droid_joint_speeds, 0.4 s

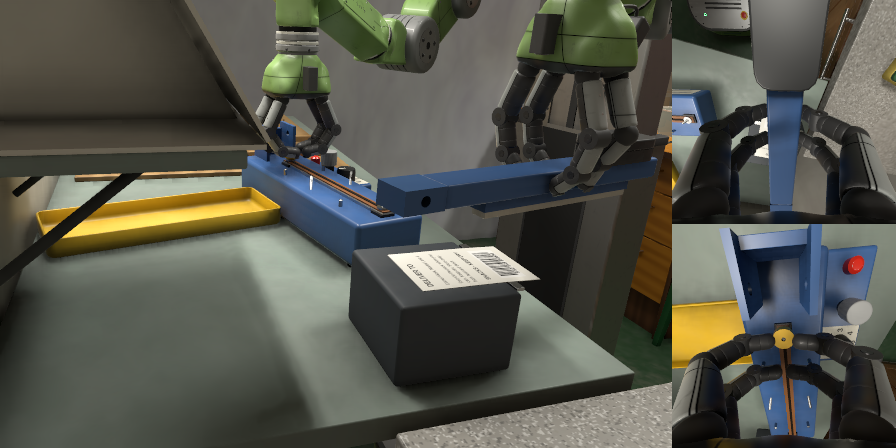R joints -21 13 32 70 120 150 -37, 524 -18 78, 0 3 -100, -100 6 0, 16, tips 19 -16 130, 18 16 129, -18 10 128, -18 -10 128. L joints 26 -7 82 39 117 151 1, 483 396 160, 0 0 -100, 1 100 0, 29, tips 18 22 146, 18 -23 146, -18 -23 146, -18 22 146. Torso joints 819. Base. Camera 926 731 292, -50 -79 -35, -85 52 5

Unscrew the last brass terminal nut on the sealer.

[0.00, -0.10, 0.19, -0.13, 0.02, -0.01, -0.82, 0.85, 0.001, -0.011, 0.002, 0.000, 0.013, 0.004, 0.000, 0.006, 0.000, 0.000, -0.007, 0.000, 0.00, 0.01, -0.01, 0.00, 0.00, 0.00, 0.00, 0.89, 0.000, 0.000, 0.000, 0.000, 0.000, 0.000, 0.000, 0.000, 0.000, 0.000, 0.000, 0.000, 0.000, 0.000, 0.000, 0.000]
